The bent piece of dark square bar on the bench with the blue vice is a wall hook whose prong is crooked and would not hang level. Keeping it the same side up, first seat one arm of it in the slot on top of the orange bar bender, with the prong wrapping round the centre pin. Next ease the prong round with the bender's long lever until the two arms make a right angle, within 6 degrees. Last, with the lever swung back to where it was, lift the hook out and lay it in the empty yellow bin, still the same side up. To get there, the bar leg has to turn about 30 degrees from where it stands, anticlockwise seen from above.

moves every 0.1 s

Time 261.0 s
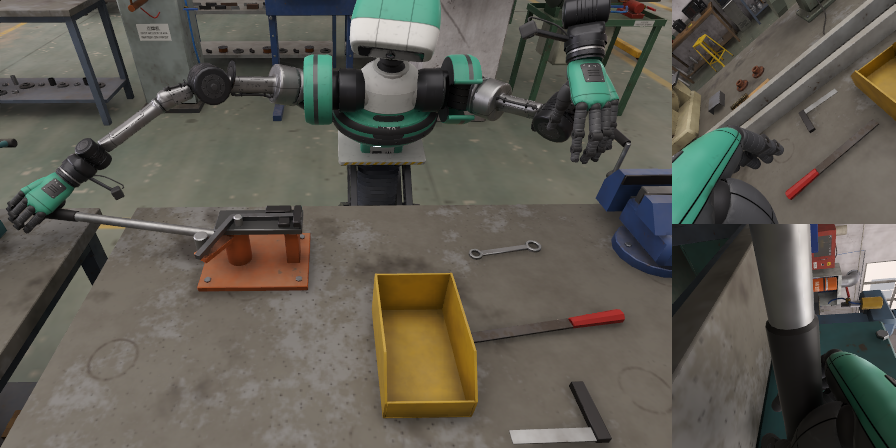C539 R316663449427569497488482402021t517529624i521564625m504565625r488565622l473567609e418604516 L605595426500600500499500600096t515512623i521394624m504394625r487393622l472396602e635614490

hold
R503500486t498524494
hold
hold
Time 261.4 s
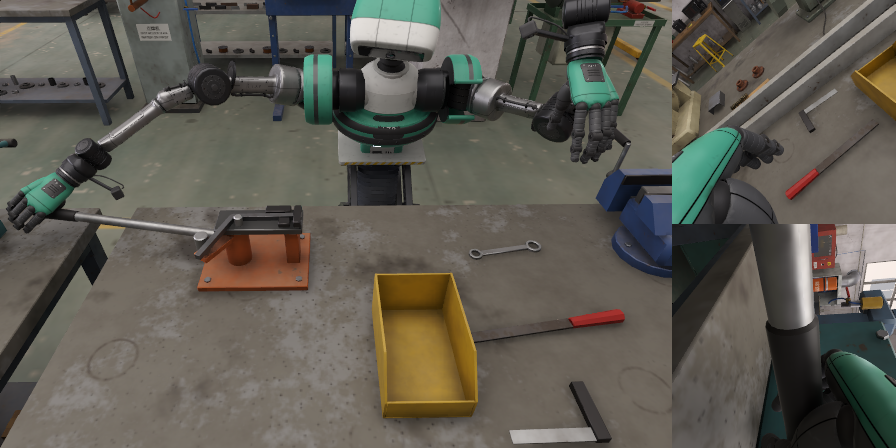C539 R316663449427569497488482402021t517528624i521564625m504565625r488565622l473567609e418604516 L605594426500600499499501600096t515512623i521394624m504394625r487393622l472396602e635614490

hold
R503500487
R503500486
hold
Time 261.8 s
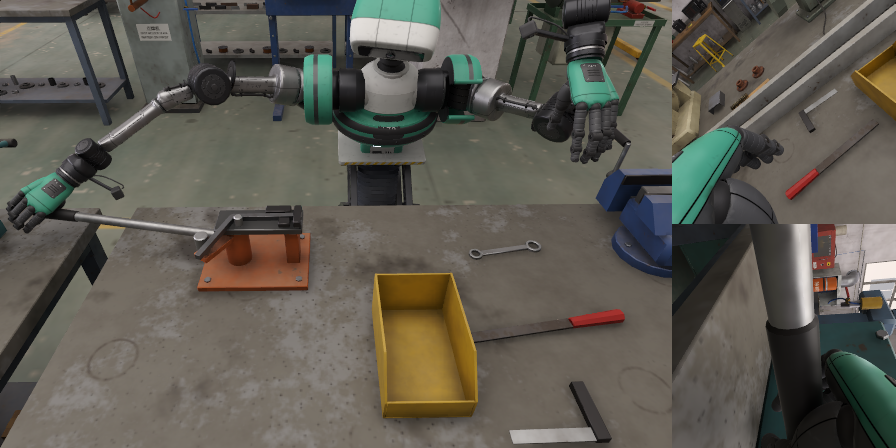C539 R316663449427568497488482402021t517528625i521564625m504565625r488565622l473567609e418604516 L605594426500600499499500600096t515512623i521394624m504394625r487393622l472396602e635614490

hold
hold
R503500486t498524493
hold
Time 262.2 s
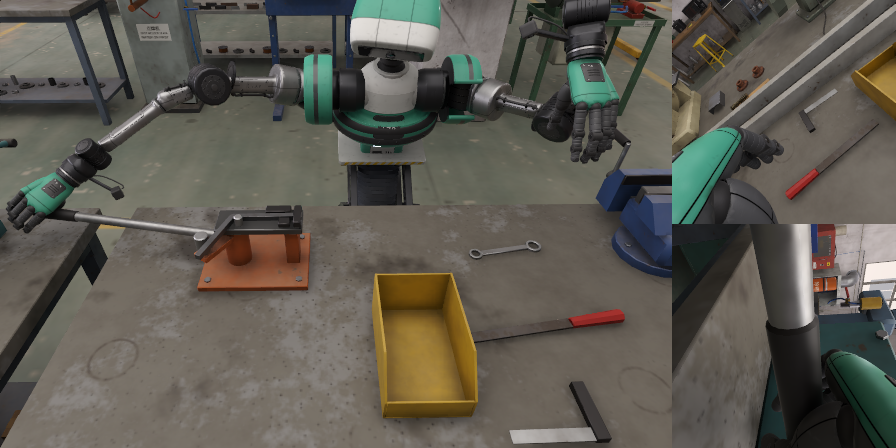C539 R316663449427568496488482402021t517528625i521564625m504565625r488565622l473567609e418604516 L605594427500600499499501600096t515512623i521394624m504394625r487393622l472396602e635614490

Rt498525493
hold
hold
hold
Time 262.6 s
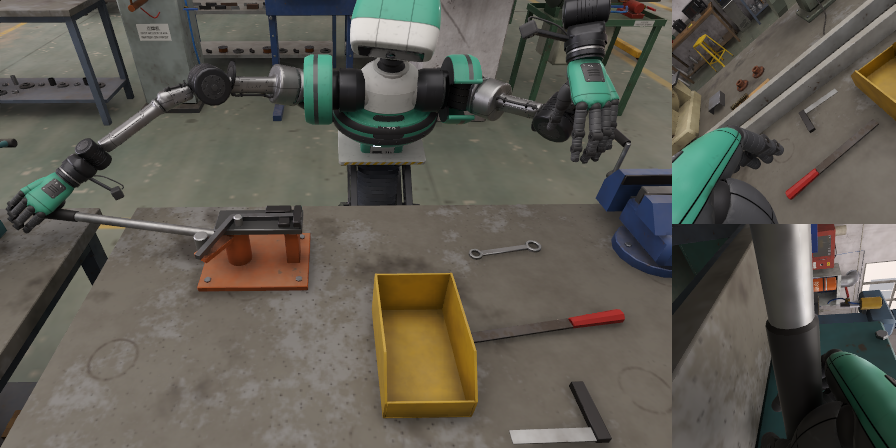C539 R316663448427568496488482402020t517529624i521564625m504565625r488565622l473567609e418604516 L605594427500600499499501600096t515512623i521394624m504394625r487393622l472396602e635614490

hold
hold
hold
hold
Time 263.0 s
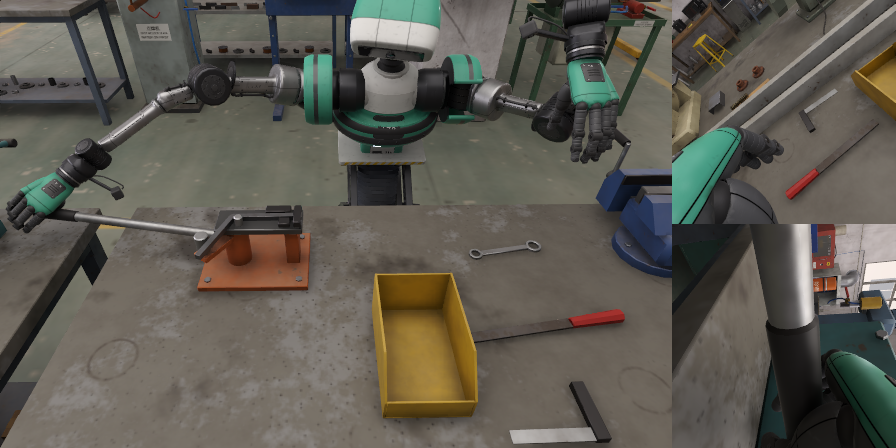C539 R316663448427568496488482402020t517529624i521564625m504565625r488565622l473567609e418604516 L605594427500600499499501600096t515512623i521394624m504394625r487393622l472396602e635614490

Rt498524494
hold
hold
hold
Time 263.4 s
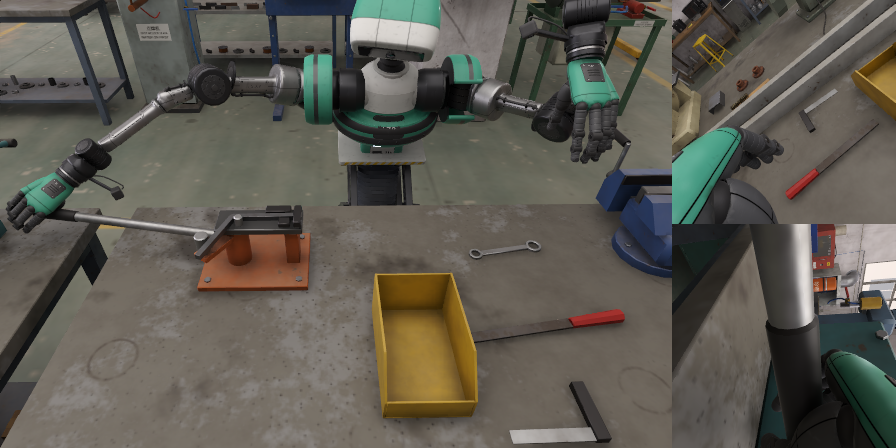C539 R316663448427568496488482402021t517528625i521564625m504565625r488565622l473567609e418604516 L605594427500600499499501600096t515512623i521394624m504394625r487393622l472396602e635614490

R503500486502502499500
hold
Rt498525493
hold
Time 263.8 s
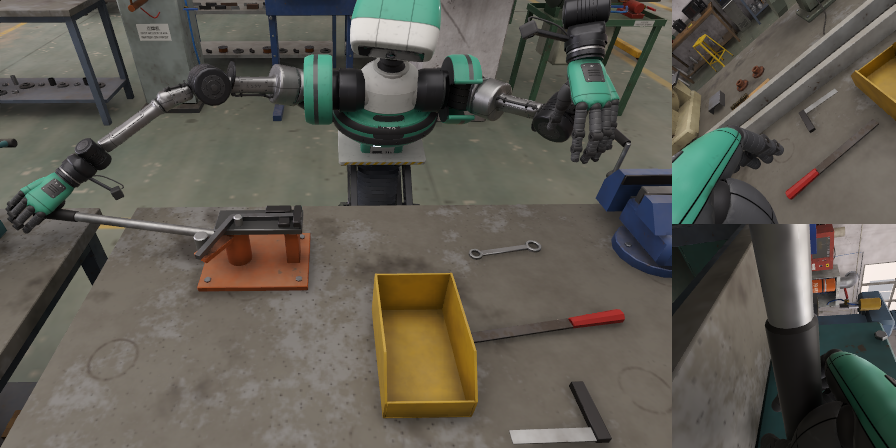C539 R316663448427568496489482402021t517528625i521564625m504565625r488565622l473567609e417604516 L605594427500600499499500600096t515512623i521394624m504394625r487393622l472396602e635614490

hold
R503500487
hold
hold
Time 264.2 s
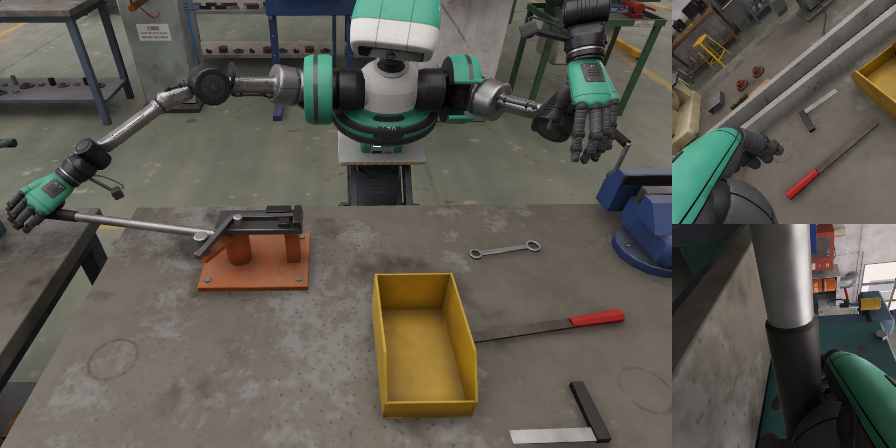C539 R316663448427568496488482402020t517529624i521564625m504565625r488565622l473567609e417604516 L605594426500600500499500600096t515512623i521394624m504394625r487393622l472396602e635614490

hold
hold
hold
hold
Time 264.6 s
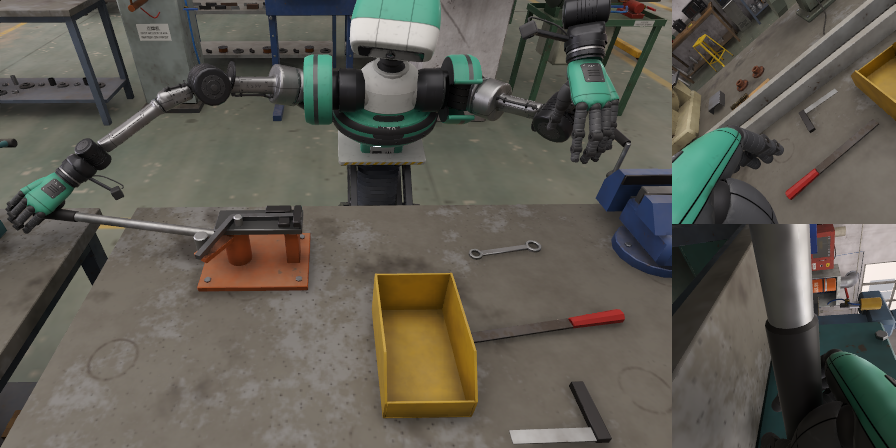C539 R316663448427569496488482402020t517529624i521564625m504565625r488565622l473567609e418604516 L605595426500600500499500600096t515512623i521394624m504394625r487393622l472396602e635614490

hold
hold
hold
hold
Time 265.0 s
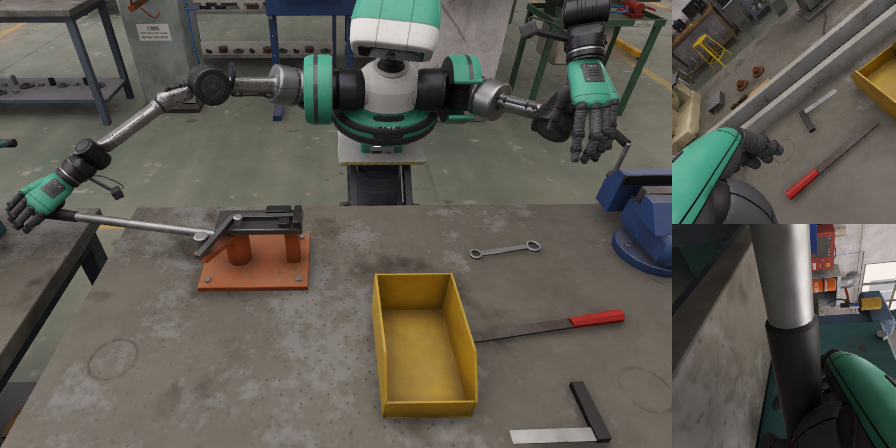C539 R316663448427569496488482402020t517529624i521564625m504565625r488565622l473567609e418604516 L605595426500600500499500600096t515512623i521394624m504394625r487393622l472396602e635614490

hold
hold
R503500487502503500500
hold
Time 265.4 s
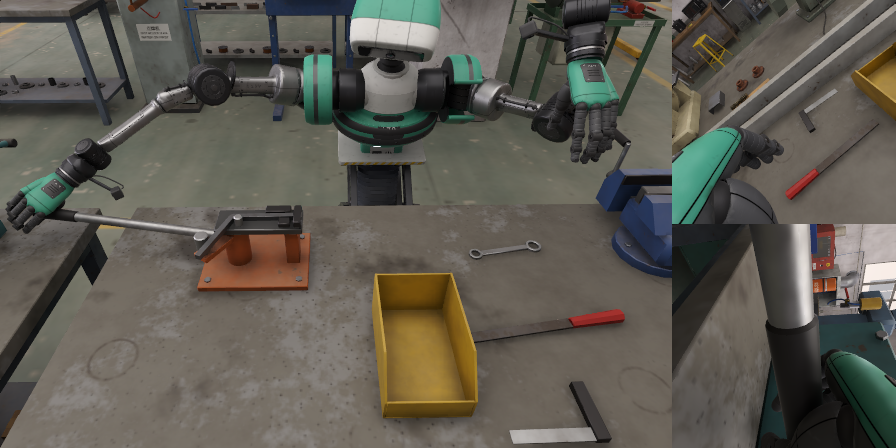C539 R316663448427568496488482402020t517529624i521564625m504565625r488565622l473567609e417604516 L605595426500600500499500600096t515512623i521394624m504394625r487393622l472396602e635614490

hold
hold
hold
hold
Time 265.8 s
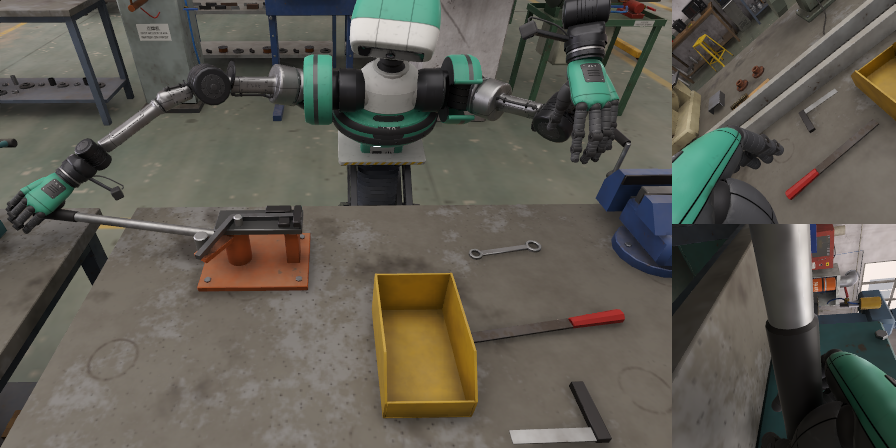C539 R316663448427569496488482402020t517529624i521564625m504565625r488565622l473567609e417604516 L605595426500600500499500600096t515512623i521394624m504394625r487393622l472396602e635614490

hold
hold
hold
hold
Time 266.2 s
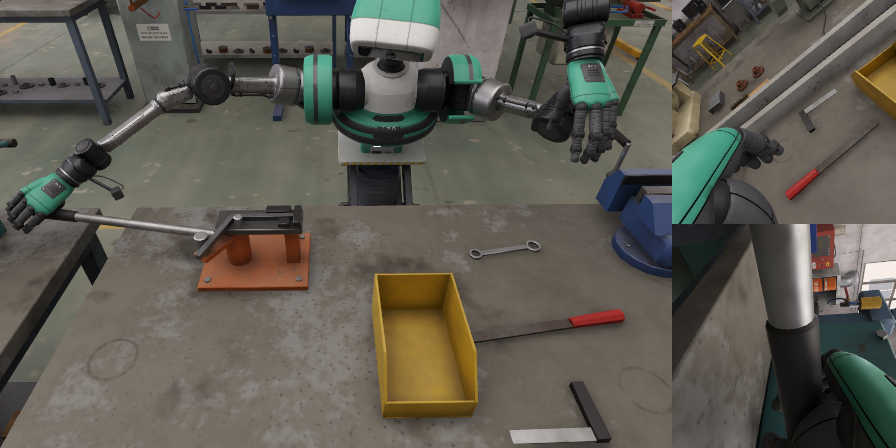C539 R316663448427569496488482402020t517530624i521564625m504565625r488565622l473567609e418604516 L605595426500600500499500600096t515512623i521394624m504394625r487393622l472396602e635614490

hold
hold
hold
hold
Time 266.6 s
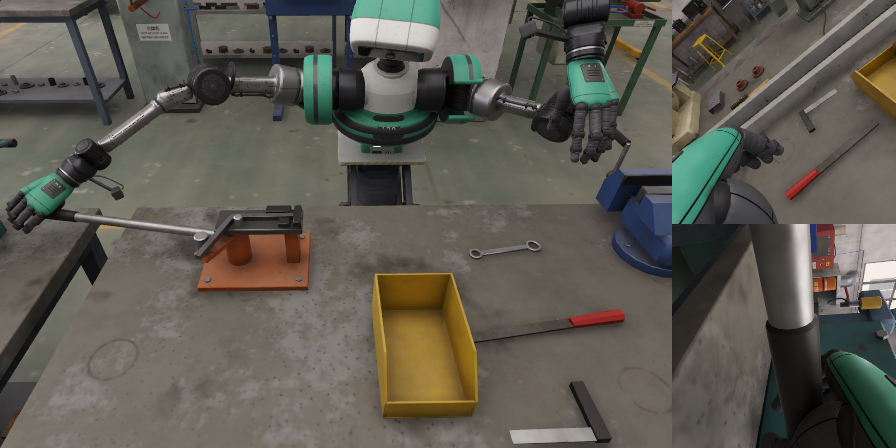C539 R316663448427569496488482402020t517530624i521564625m504565625r488565622l473567609e418604516 L605595426500600500499500600096t515512623i521394624m504394625r487393622l472396602e635614490

hold
hold
hold
hold
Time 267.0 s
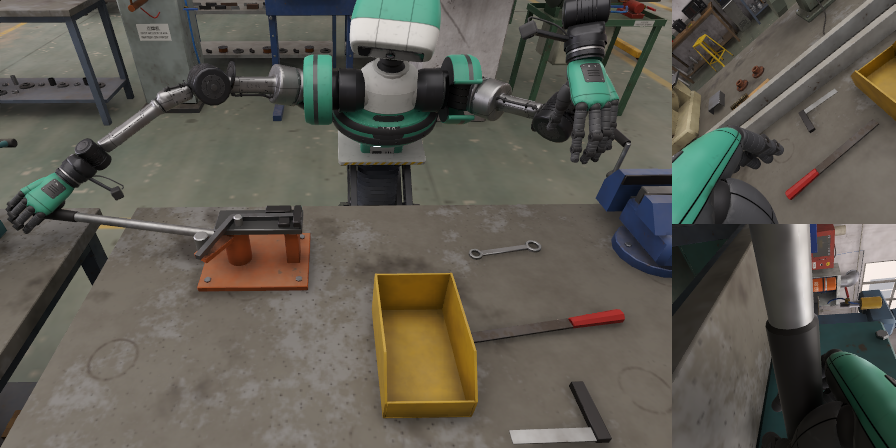C539 R316663448427569496488482402020t517530624i521564625m504565625r488565622l473567609e418604516 L605595426500600500499500600096t515512623i521394624m504394625r487393622l472396602e635614490

Rt499523493
hold
Rt499522494
hold
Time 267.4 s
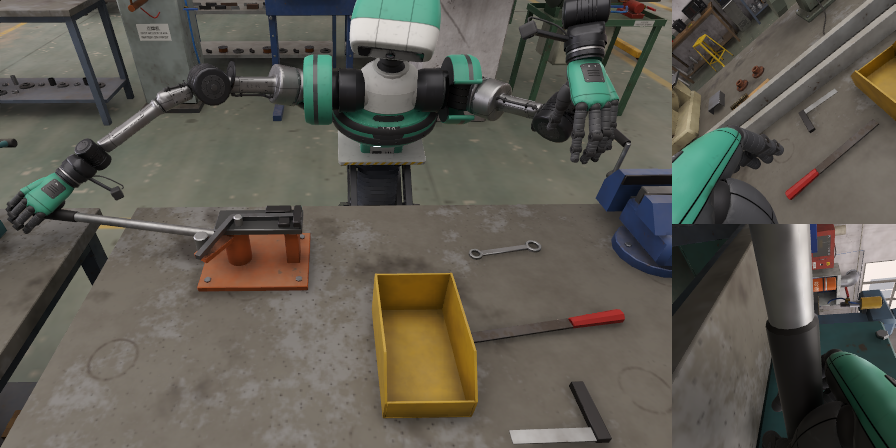C539 R316663448427569496488482402019t517531624i521564625m504565625r488565622l473567609e418604516 L605595426500600500499500600096t515512623i521394624m504394625r487393622l472396602e635614490

Rt498521494
hold
hold
hold
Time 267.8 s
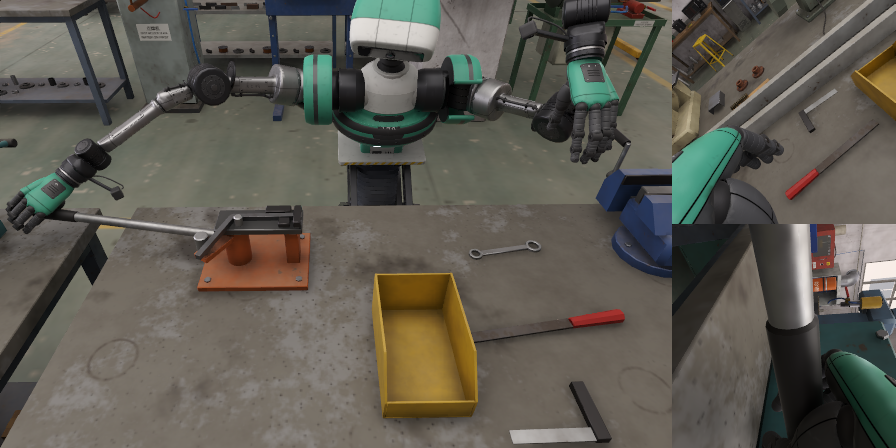C539 R316663448427569496488482402019t517530624i521564625m504565625r488565622l473567609e418604516 L605595426500600500499500600096t515512623i521394624m504394625r487393622l472396602e635614490

hold
Rt498520495
hold
hold
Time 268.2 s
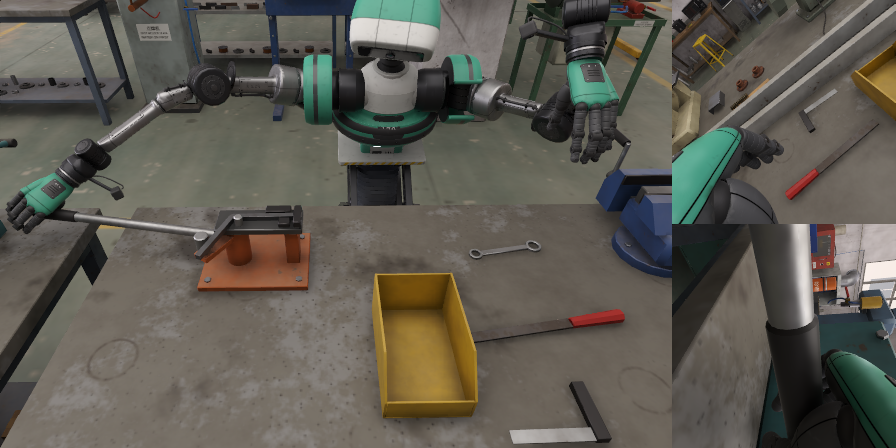C539 R316663448428569496488482402019t517530624i521564625m504565625r488565622l473567609e418604516 L605595426500600500499500600096t515512623i521394624m504394625r487393622l472396602e635614490

hold
hold
hold
hold
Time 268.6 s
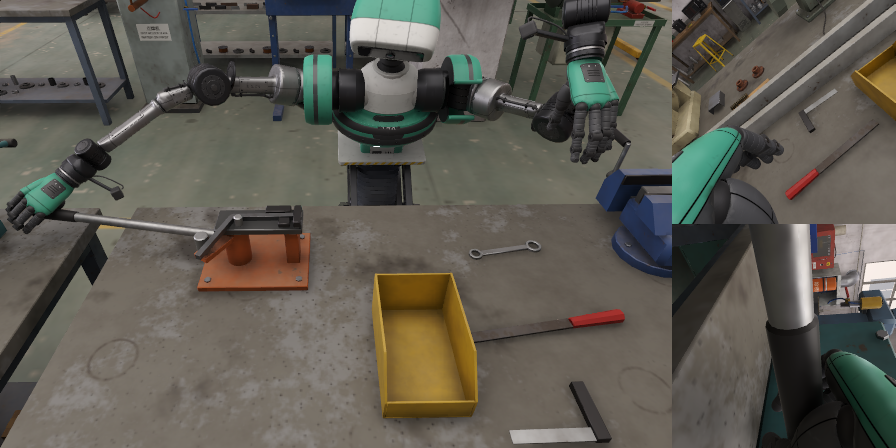C539 R316663448427569496488482402020t516530624i521564625m504565625r488565622l473567609e418604516 L605595426500600500499500600096t515512623i521394624m504394625r487393622l472396602e635614490

Rt498520495
hold
hold
hold
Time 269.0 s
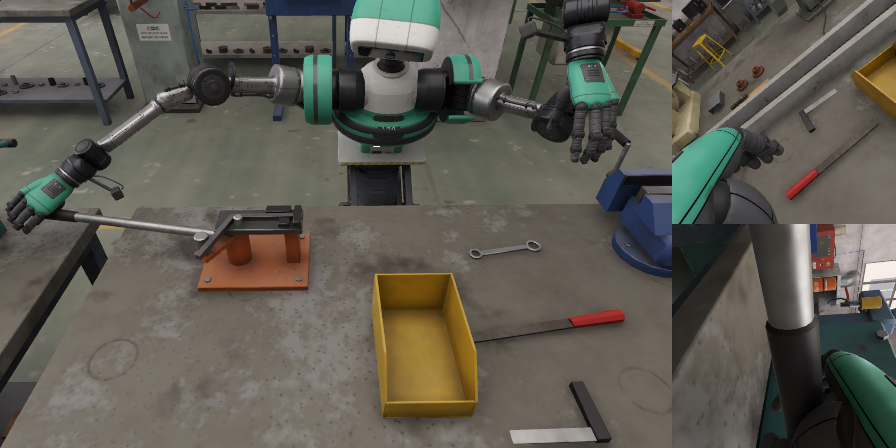C539 R316663448427569496488482402020t516529624i521564625m504565625r488565622l473567609e418604516 L605595426500600500499500600096t515512623i521394624m504394625r487393622l472396602e635614490

hold
hold
hold
R503499487
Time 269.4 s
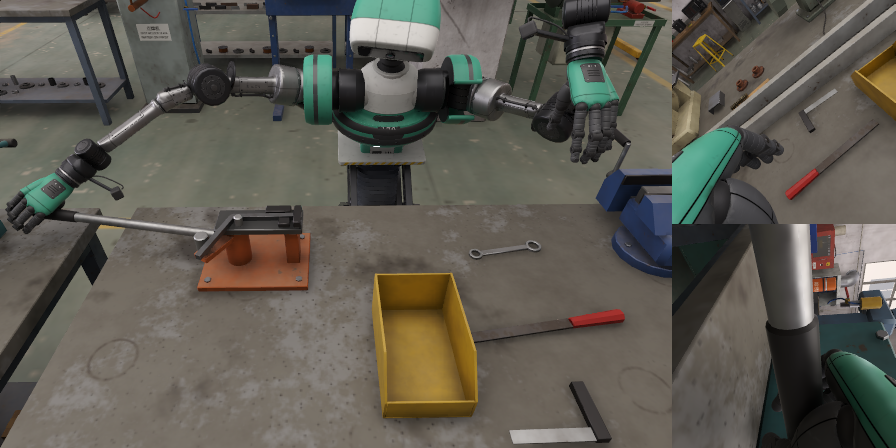C539 R316663448427569496488482402020t516529624i521564625m504565625r488565622l473567609e418604516 L605595426500600500499500600096t515512623i521394624m504394625r487393622l472396602e635614490

hold
hold
hold
Rt498520495
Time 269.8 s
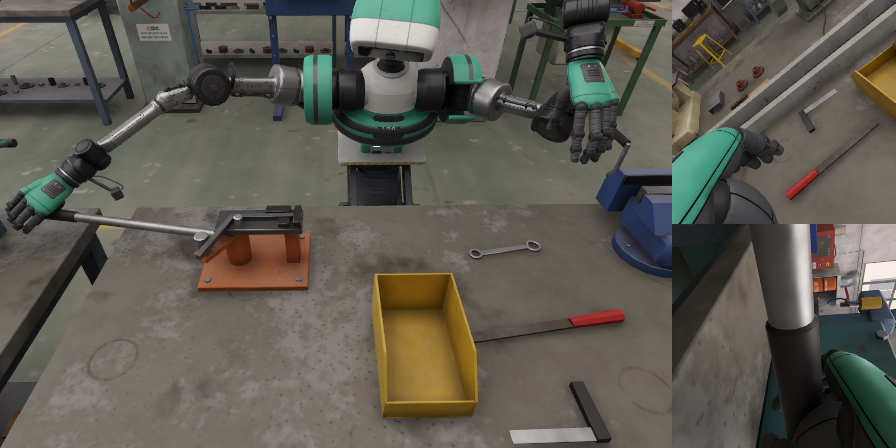C539 R316663448427569496488482402020t516529624i521564625m504565625r488565622l473567609e418604516 L605595426500600500499500600096t515512623i521394624m504394625r487393622l472396602e635614490

hold
hold
hold
R503499487502502500500
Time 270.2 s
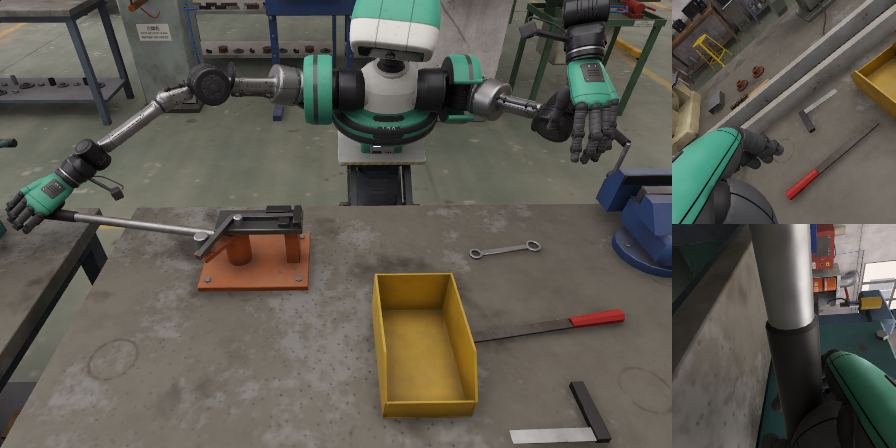C539 R316663448427569496488482402020t516529624i521564625m504565625r488565622l473567609e418604516 L605595426500600500499500600096t515512623i521394624m504394625r487393622l472396602e635614490

hold
hold
hold
hold
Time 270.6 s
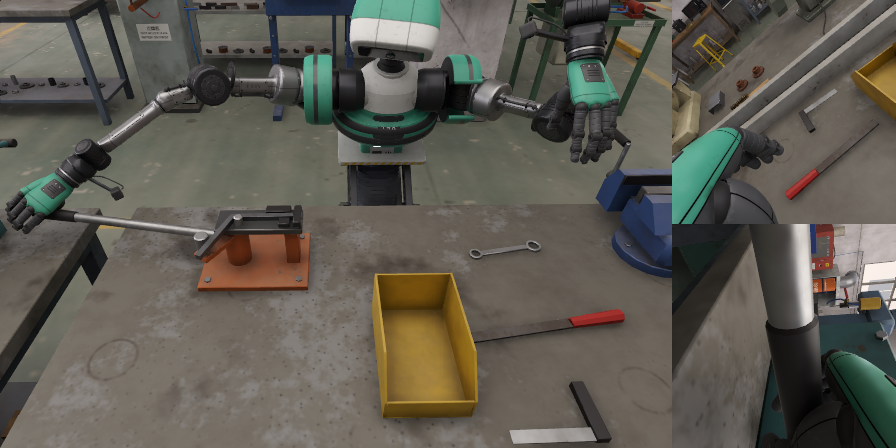C539 R316663448427568496488481402020t517529624i521564625m504565625r488565622l473567609e418604516 L605595426500600500499500600096t515512623i521394624m504394625r487393622l472396602e635614490

hold
hold
hold
hold
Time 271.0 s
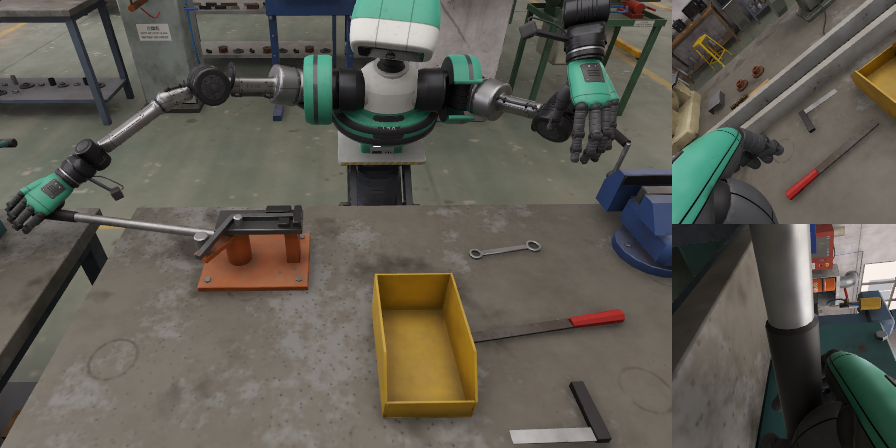C539 R316663448427568496488481402020t517529624i521564625m504565625r488565622l473567609e418604516 L605595426500600500499500600096t515512623i521394624m504394625r487393622l472396602e635614490

hold
hold
hold
R503500487
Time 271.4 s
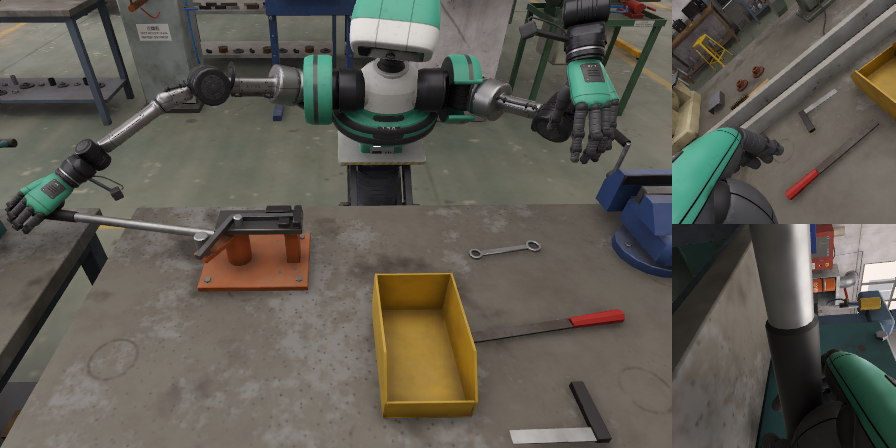C539 R316663448427568496488481402020t517529624i521564625m504565625r488565622l473567609e417604516 L605595426500600500499500600096t515512623i521394624m504394625r487393622l472396602e635614490

hold
hold
hold
hold
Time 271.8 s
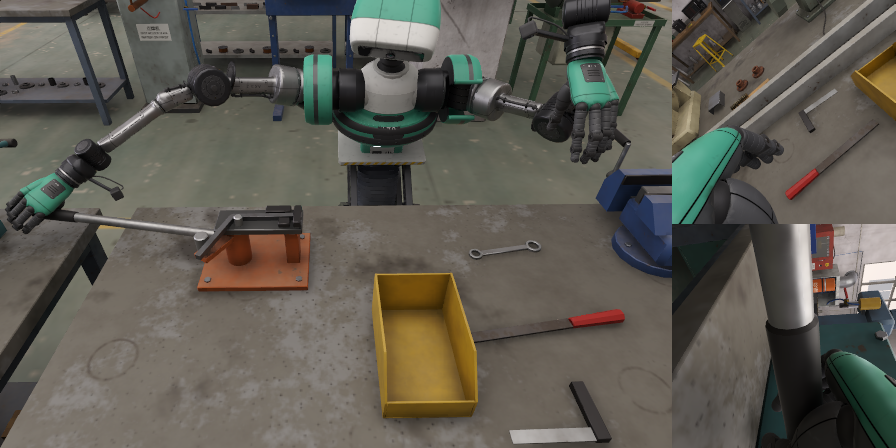C539 R316663448427568496488481402020t517529624i521564625m504565625r488565622l473567609e418604516 L605595426500600500499500600096t515512623i521394624m504394625r487393622l472396602e635614490

hold
hold
hold
hold
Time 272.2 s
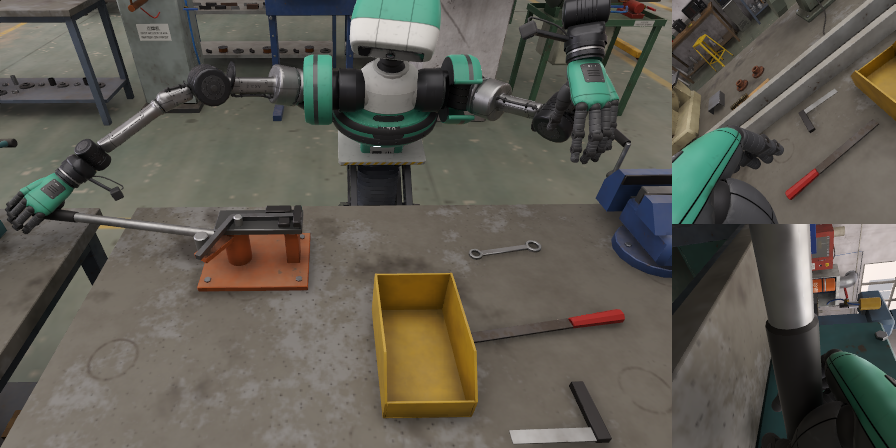C539 R316663448427568496488481402020t517529624i521564625m504565625r488565622l473567609e418604516 L605595426500600500499500600096t515512623i521394624m504394625r487393622l472396602e635614490

hold
hold
R503499487
hold
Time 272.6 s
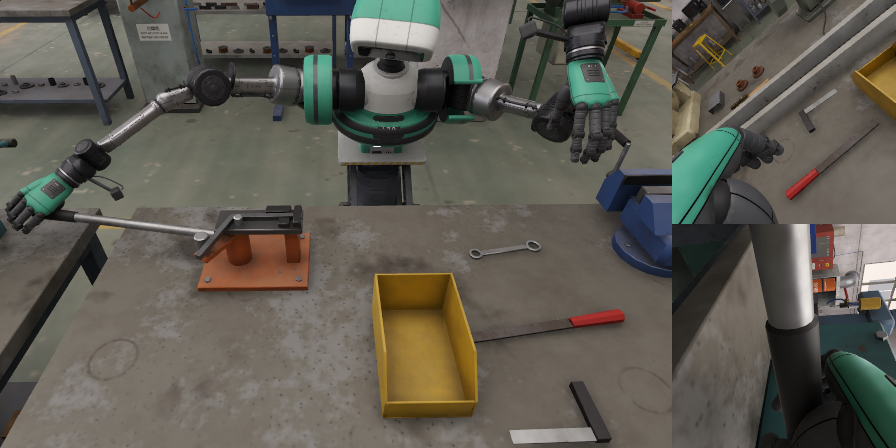C539 R316663448427569496488481402020t517529624i521564625m504565625r488565622l473567609e418604516 L605595426500600500499500600096t515512623i521394624m504394625r487393622l472396602e635614490

hold
hold
hold
hold
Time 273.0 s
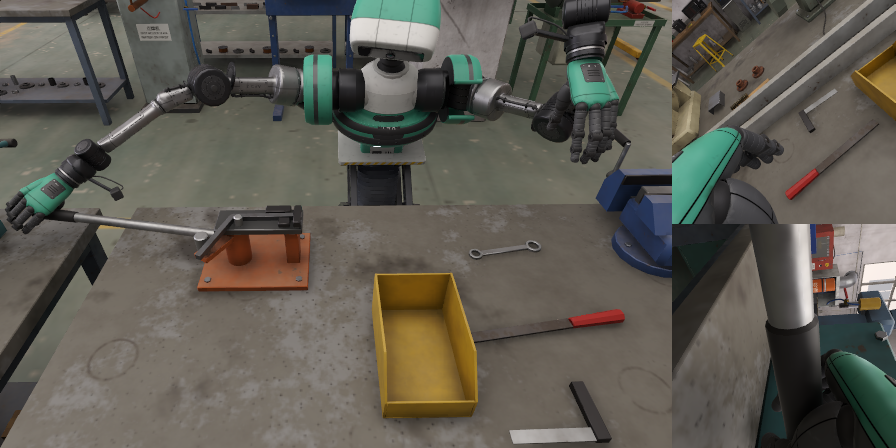C539 R316663448427568496488481402020t517529624i521564625m504565625r488565622l473567609e418604516 L605595426500600500499500600096t515512623i521394624m504394625r487393622l472396602e635614490

hold
Rt497520494
hold
R503500487
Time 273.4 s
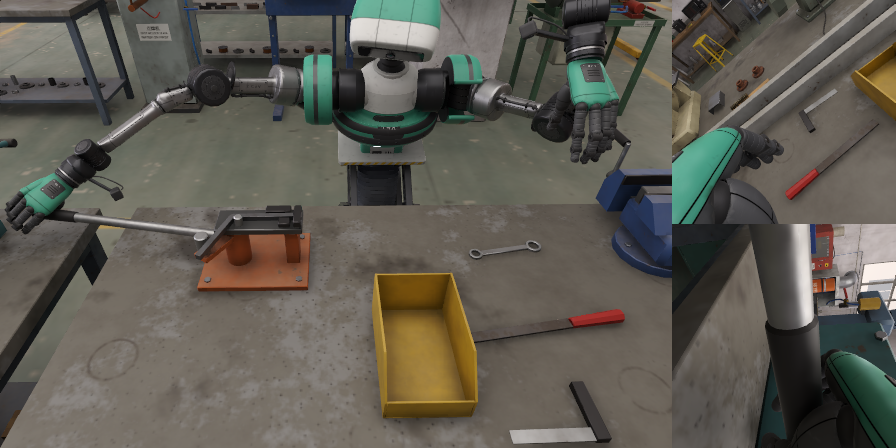C539 R316663448427568496488481402020t517529624i521564625m504565625r488565622l473567609e418604516 L605595426500600500499500600096t515512623i521394624m504394625r487393622l472396602e635614490

hold
hold
hold
hold
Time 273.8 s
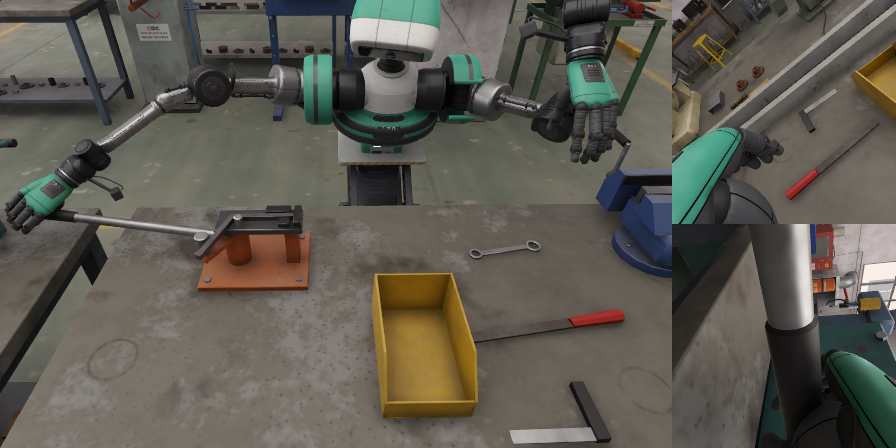C539 R316663447427568495488481402020t517529624i521564625m504565625r488565622l473567609e418605516 L605595426500600500499500600096t515512623i521394624m504394625r487393622l472396602e635614490

hold
Rt498521495
hold
hold
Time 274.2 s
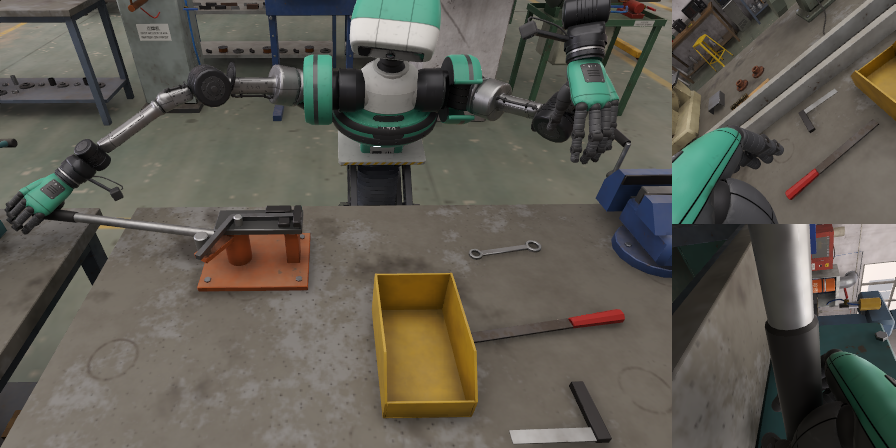C539 R316663447427568496488481402021t517529624i521564625m504565625r488565622l473567609e418605516 L605595426500600500499500600096t515512623i521394624m504394625r487393622l472396602e635614490

hold
R503499487
hold
hold
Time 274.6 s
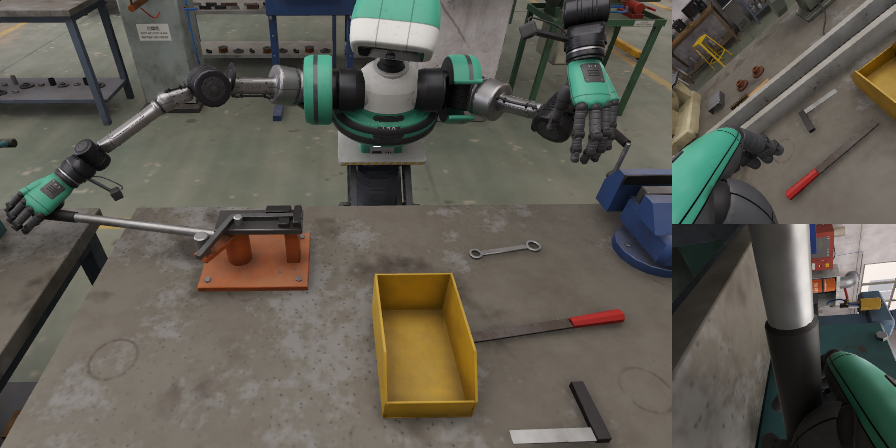C539 R316663447427568496489481402021t517529624i521564625m504565625r488565622l473567609e418605515 L605595426500600500499500600096t515512623i521394624m504394625r487393622l472396602e635614490

hold
hold
hold
hold
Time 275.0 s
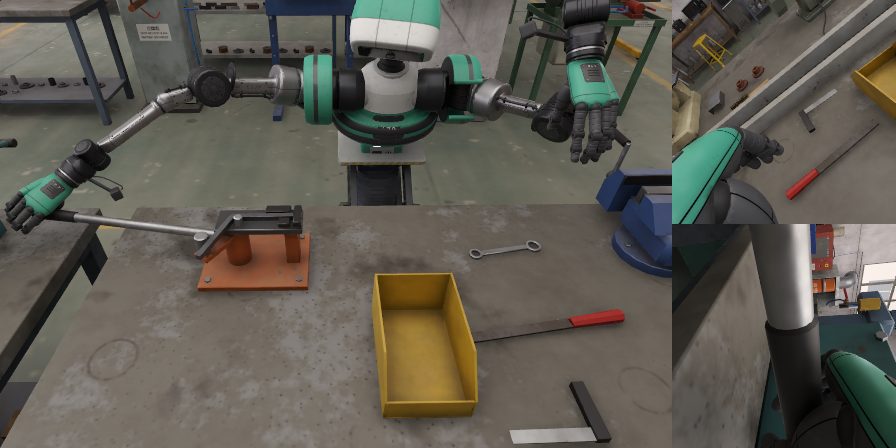C539 R316663447427568495489481402021t517528624i521564625m504565625r488565622l473567609e418605516 L605595426500600500499500600096t515512623i521394624m504394625r487393622l472396602e635614490

hold
hold
Rt497522495
hold
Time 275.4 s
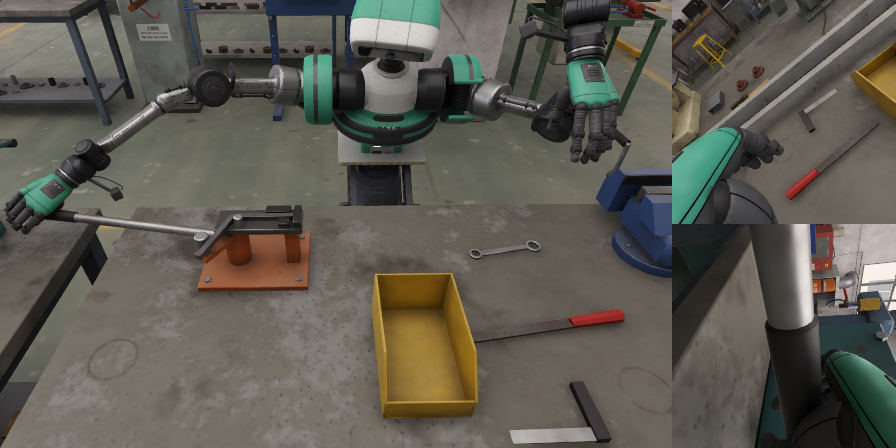C539 R316663447427568495489481402021t517528624i521564625m504565625r488565622l473567609e418605516 L605595426500600500499500600096t515512623i521394624m504394625r487393622l472396602e635614490

hold
hold
hold
hold
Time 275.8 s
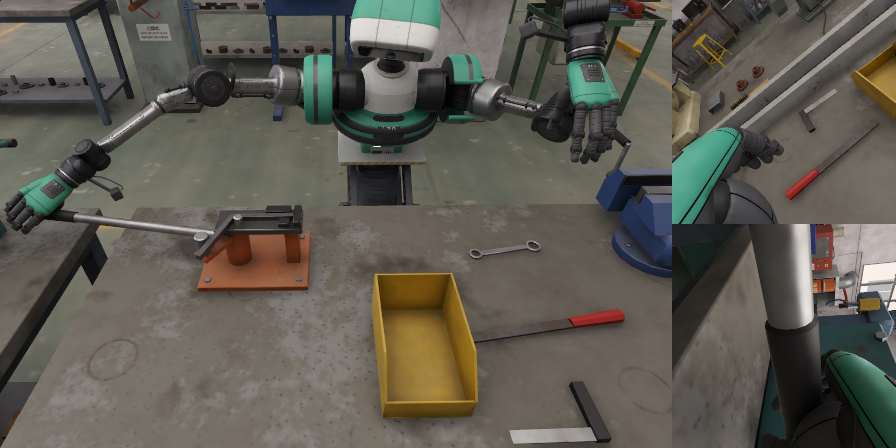C539 R316663447427568495489481402021t517528625i521564625m504565625r488565622l473567609e418605516 L605595426500600500499500600096t515512623i521394624m504394625r487393622l472396602e635614490

R503500487
hold
hold
hold
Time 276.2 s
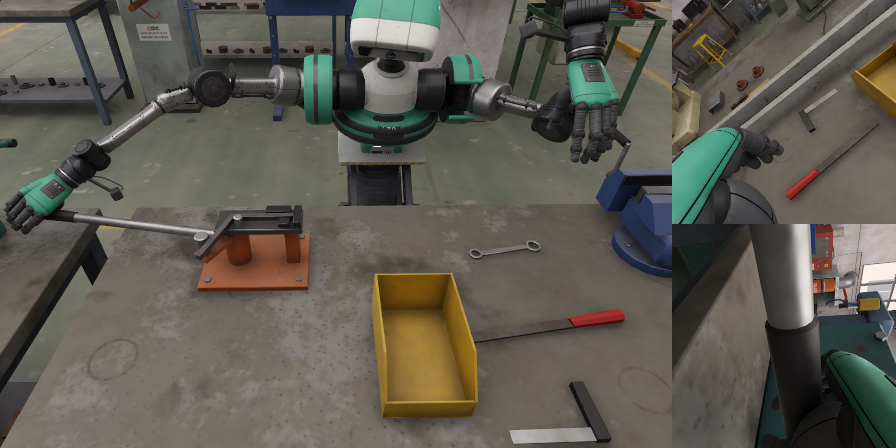C539 R316663447427568495489481402021t517528625i521564625m504565625r488565622l473567609e418605516 L605595426500600500499500600096t515512623i521394624m504394625r487393622l472396602e635614490

hold
hold
hold
Rt498523494
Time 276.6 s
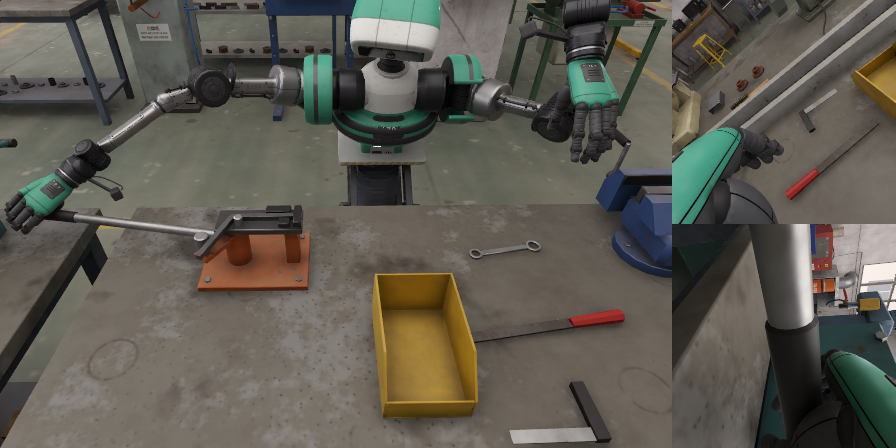C539 R316663447427568495489481402021t517528625i521564625m504565625r488565622l473567609e418605516 L605595426500600500499500600096t515512623i521394624m504394625r487393622l472396602e635614490

hold
hold
hold
hold
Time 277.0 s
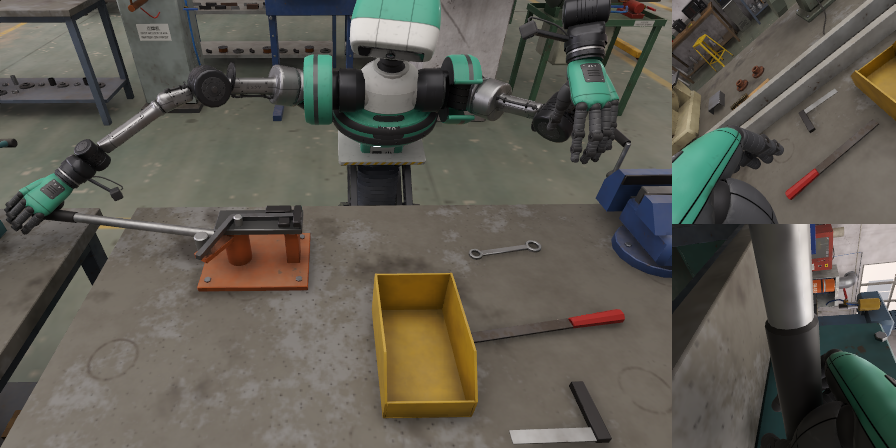C539 R316663447427568495489481402021t517528624i521564625m504565625r488565622l473567609e418605515 L605595426500600500499500600096t515512623i521394624m504394625r487393622l472396602e635614490

hold
R503500487t498523494
hold
hold
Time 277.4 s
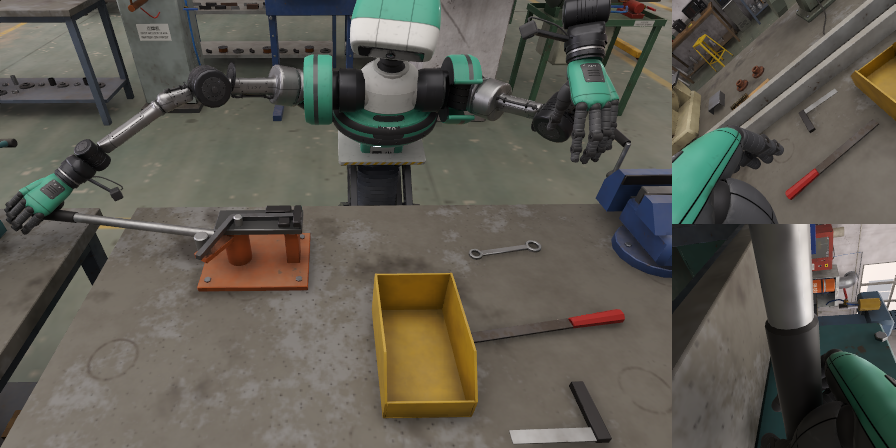C539 R316663447427568495489481402021t517528624i521564625m504565625r488565622l473567609e418605515 L605595426500600500499500600096t515512623i521394624m504394625r487393622l472396602e635614490

hold
hold
hold
hold
